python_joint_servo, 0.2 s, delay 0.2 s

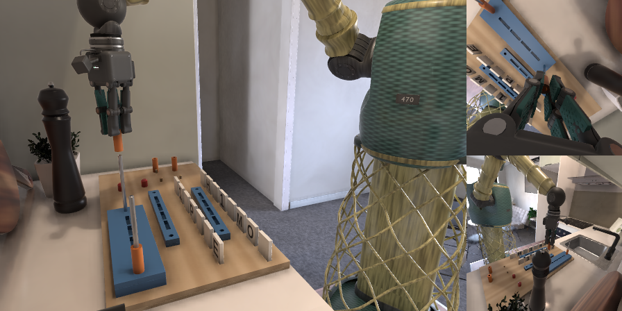R joints 134 10 -10 77 1 -57 -16, 870 -417 241, 0 0 -100, 3 -100 0, 12. Torso joints 729. Base. Camera 1230 186 381, -74 -60 -30, -63 78 0
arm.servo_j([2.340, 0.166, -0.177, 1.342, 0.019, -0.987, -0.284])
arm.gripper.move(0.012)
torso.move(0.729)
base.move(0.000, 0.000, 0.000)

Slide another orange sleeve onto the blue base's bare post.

arm.servo_j([2.335, 0.165, -0.178, 1.353, 0.017, -0.963, -0.283])
arm.gripper.move(0.000)
